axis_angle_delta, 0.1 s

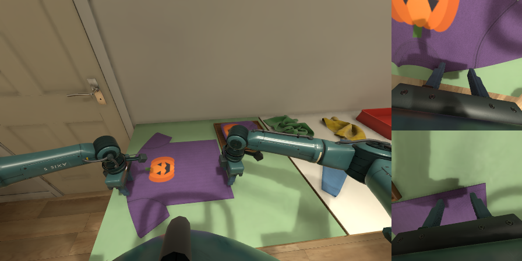R 428 -171 829, 0 0 -100, -100 0 0, 57. L 425 224 823, 1 1 -100, -100 0 -1, 50. Base. Head -6 40. Camera 114 -8 1342, 76 -7 -64, -10 -100 0

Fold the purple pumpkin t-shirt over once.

right position: -0.1 0.0 -1.1; rotation: -0.10 -0.99 0.05 0.5; gripper: 5.1
left position: -0.1 -0.1 -1.2; rotation: -0.74 -0.32 -0.59 0.1
base: 0.0 0.0 0.0
